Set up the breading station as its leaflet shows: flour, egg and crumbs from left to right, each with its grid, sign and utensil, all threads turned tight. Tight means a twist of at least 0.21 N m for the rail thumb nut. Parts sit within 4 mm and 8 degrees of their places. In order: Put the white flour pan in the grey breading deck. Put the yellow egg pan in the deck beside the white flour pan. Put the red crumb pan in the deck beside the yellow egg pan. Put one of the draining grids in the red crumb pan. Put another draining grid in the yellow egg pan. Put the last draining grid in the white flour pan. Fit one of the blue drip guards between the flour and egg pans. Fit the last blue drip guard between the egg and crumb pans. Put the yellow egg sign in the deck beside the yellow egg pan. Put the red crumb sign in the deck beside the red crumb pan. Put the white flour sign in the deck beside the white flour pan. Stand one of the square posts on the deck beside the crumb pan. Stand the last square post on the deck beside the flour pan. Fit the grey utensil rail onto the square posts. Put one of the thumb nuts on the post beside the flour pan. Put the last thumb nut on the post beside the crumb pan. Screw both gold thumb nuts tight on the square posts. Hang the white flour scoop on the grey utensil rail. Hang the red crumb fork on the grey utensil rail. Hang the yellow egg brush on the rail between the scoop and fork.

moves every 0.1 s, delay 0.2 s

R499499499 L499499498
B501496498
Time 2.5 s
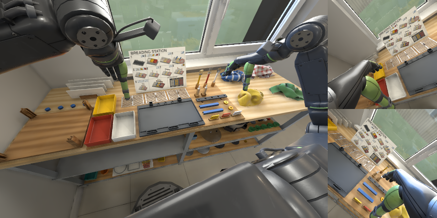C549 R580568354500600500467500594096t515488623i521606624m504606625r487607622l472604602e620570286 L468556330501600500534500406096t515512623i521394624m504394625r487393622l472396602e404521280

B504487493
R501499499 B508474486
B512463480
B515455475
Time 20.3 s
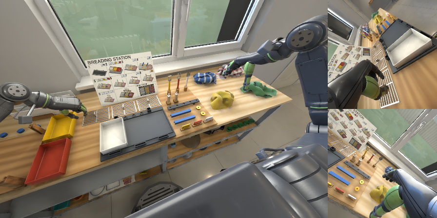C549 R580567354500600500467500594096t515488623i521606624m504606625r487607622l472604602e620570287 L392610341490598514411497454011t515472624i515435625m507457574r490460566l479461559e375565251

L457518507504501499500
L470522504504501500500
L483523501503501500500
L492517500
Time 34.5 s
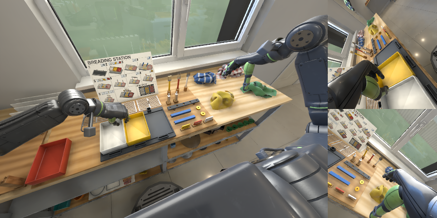C549 R580568354500600500467500594096t515488623i521606624m504606625r487607622l472604602e620570287 L448609327487598514411495454011t515472624i515434625m506457574r490460566l478460559e380563261

L447500476497500497500
L447500477497499497500
L447500477497499497500
L447501477497500497500e494493466
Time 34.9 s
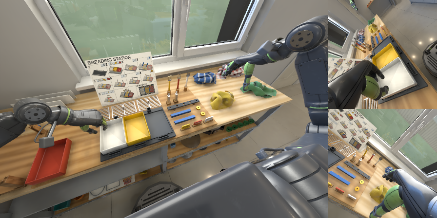C549 R580568355500600500467500594096t515488623i521606624m504606625r487607622l472604602e620570287 L425610318492599509411497454011t515472624i515434625m506457574r490460566l478460559e370562241

L447503477497500497500e496493469
L448506477497499497500e498496475
L451510478497499498500e499497479
L458515482497500498500
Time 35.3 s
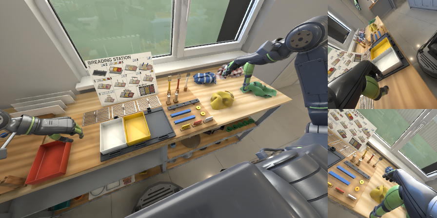C549 R580568355500600500467500594096t515488623i521606624m504606625r487607622l472604602e620570287 L402611308496600505412499453011t515472624i515434625m506457574r490460566l478460559e367560226

L467520486498500498500
L480522491498499498500
L490520495
L496512498499500500500
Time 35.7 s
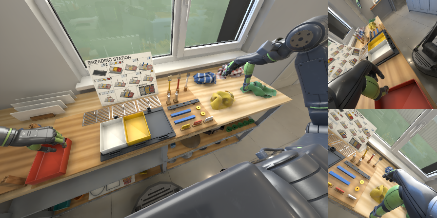C549 R580568355500600500467500594096t515488623i521606624m504606625r487607622l472604602e620570287 L385619301500600501412500452011t515472624i515434625m506457574r490460566l478460559e367560219

hold
hold
hold
hold
hold
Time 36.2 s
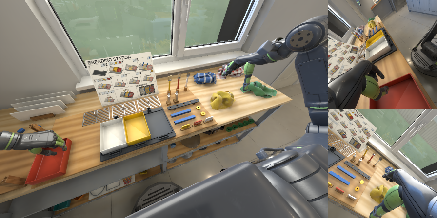C549 R580568355500600500467500594096t515488623i521606624m504606625r487607622l472604602e620570287 L383623300500600499412500452011t515472624i515434625m506457574r490460566l478460559e367562219

L501499500
hold
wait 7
L500506499
L500513499
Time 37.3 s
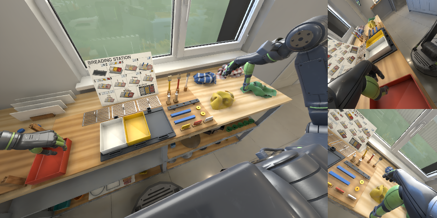C549 R580568355500600500467500594096t515488623i521606624m504606625r487607622l472604602e620570287 L383623301500600500412500452011t515472624i515434625m506457574r490460566l478460559e367562219

L500516499
L500515500
L500512500
L500509499
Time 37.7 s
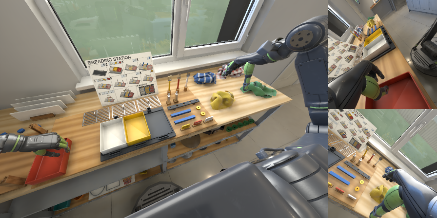C549 R580568355500600500467500594096t515488623i521606624m504606625r487607622l472604602e620570287 L383629300500600499412500452011t515472624i515434625m506457574r490460566l478460559e368563220

L500505499
L500502499
L500501499
hold
